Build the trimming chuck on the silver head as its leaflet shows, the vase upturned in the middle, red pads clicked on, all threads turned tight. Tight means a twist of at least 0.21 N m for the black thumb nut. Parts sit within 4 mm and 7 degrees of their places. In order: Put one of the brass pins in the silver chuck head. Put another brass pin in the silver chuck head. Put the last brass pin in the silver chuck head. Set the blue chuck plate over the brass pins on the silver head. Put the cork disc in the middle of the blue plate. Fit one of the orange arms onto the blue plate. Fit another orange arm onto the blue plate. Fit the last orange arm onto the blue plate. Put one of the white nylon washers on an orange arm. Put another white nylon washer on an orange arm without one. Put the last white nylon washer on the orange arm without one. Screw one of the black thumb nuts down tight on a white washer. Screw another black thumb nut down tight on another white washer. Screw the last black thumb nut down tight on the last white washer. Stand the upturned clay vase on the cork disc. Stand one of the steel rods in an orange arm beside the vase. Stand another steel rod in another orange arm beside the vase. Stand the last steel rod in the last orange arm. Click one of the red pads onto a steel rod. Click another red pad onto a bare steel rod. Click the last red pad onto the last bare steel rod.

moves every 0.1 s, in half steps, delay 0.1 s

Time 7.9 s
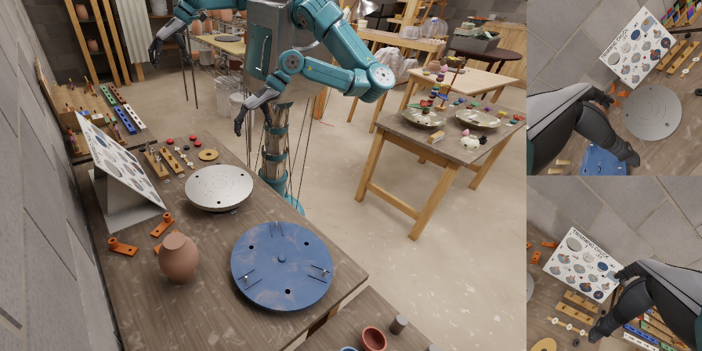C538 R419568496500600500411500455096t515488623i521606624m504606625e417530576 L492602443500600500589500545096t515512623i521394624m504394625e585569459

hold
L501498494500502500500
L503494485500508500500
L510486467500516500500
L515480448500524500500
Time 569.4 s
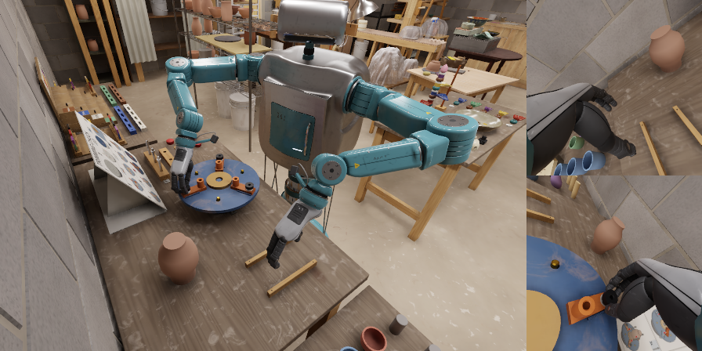C538 R435649422499600500469499405019t508530623i526563625m505564625e419582512 L514635350500600500566500575078t515500624i524407625m506407625e602572380

R503498500500514500500t516532486
R502498499500514500500
R502498499500514500500
R502498499500514500500t518533486
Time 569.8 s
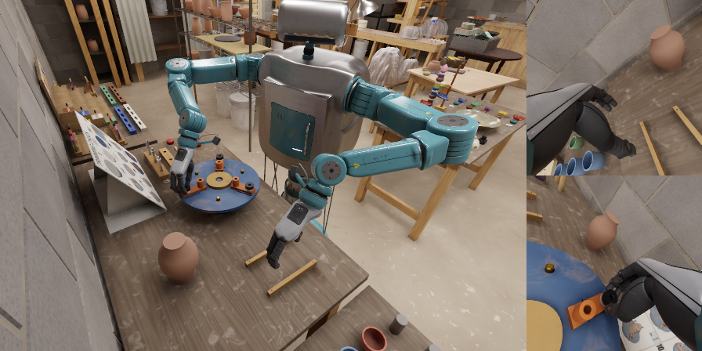C538 R435649422499600500460499408019t508530623i525563625m505564625e419583511 L514635350500600500566500575078t515500624i524407625m506407625e602572380

R502498499500514500500
R502498499500514500500
R503498500502514499500
R500500500500496500500t519533485i496481492
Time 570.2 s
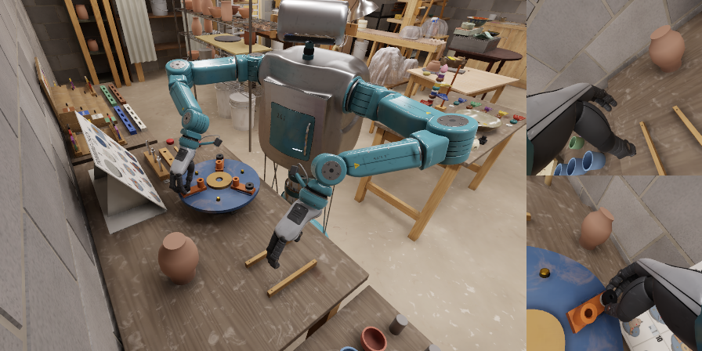C538 R435649422499600500452499412019t509529623i525563625m505563625e419584510 L514635350500600500566500575078t515500624i524407625m506407625e602572380

hold
hold
hold
hold
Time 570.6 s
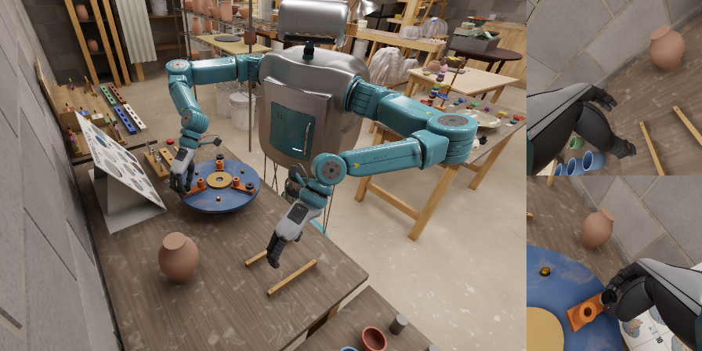C538 R435649422499600499455499411019t511529624i525564625m505562625e419584511 L514635350500600500566500575078t515500624i524407625m506407625e602572380

Rt511521493i497488496m500492496
Rt502504499i499498499m500499499
Rt500499500i500501500m500501500
Rt501499500i500501500m500501500
Rt502499500i500502500m500501500
Rt502498500i500503500m500502500
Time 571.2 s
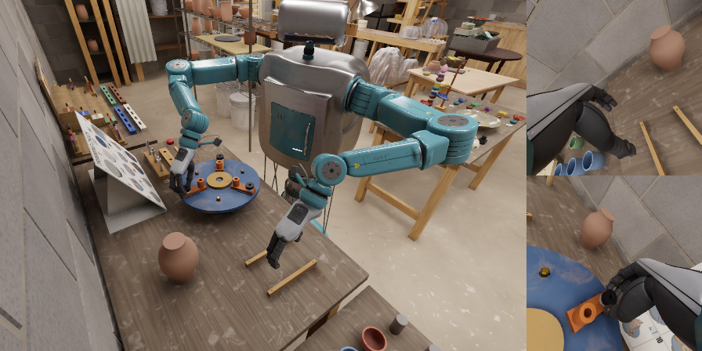C538 R435649422499600499455499411024t510526624i525566626m505565625e419584511 L514635350500600500566500575078t515500624i524407625m506407625e602572380

Rt503494500i500507500m500507500
Rt504494500i499505500m501507500
R500500500t503497501m501504501
hold
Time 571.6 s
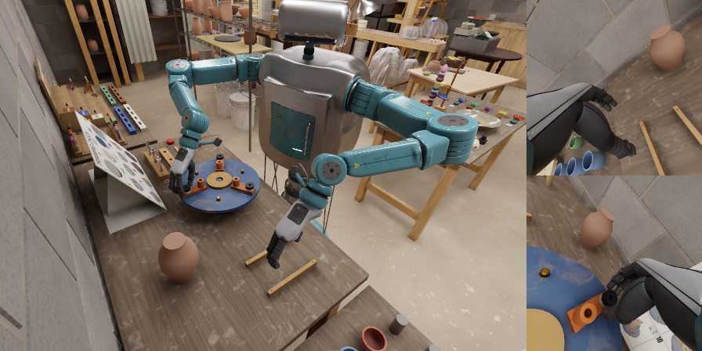C538 R435649422499600499454499411035t513521624i524572626m506571625e419584511 L514635350500600500566500575078t515500624i524407625m506407625e602572380

Rt501501500
Rt501501500
Rm500500499
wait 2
R498490501m500501500 L487498503
R497478505 L470496503
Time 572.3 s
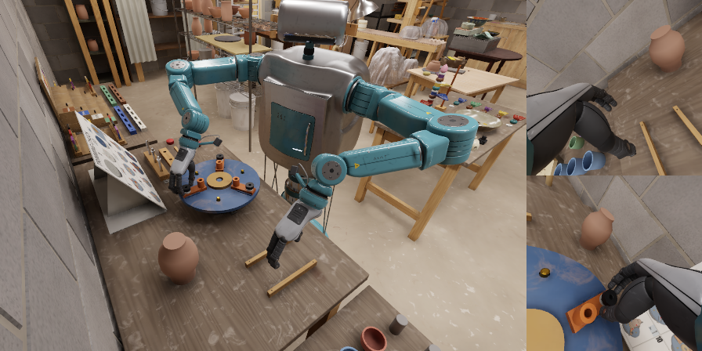C538 R435648422499600499454499411035t515522624i524572626m506571625e419583511 L513634350500600500566500576078t515500624i524407625m506407625e601572379

R488466517 L445494508500502500500
R476460531 L422490511
R461462551 L401488514500502500500
R446466568500498500500e489476583 L390486515e394488497
